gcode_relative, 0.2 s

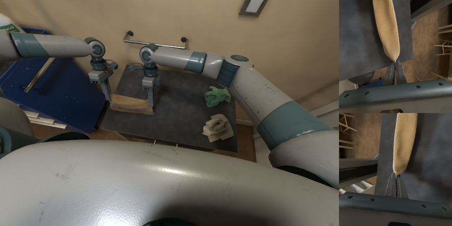R 430 161 860, -44 0 -90, 90 0 -44, 4. L 431 409 860, -43 0 -90, -90 0 43, 5. Base. Camera 115 13 1470, 41 6 -91, 15 -99 0

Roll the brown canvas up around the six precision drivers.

T1 G91 G1 X-6.7 Y0.5 Z-8.5 A0.1 B3.9 C0.0 S4.4
T2 G91 G1 X-6.6 Y0.1 Z-8.1 A0.0 B3.9 C0.1 S5.4
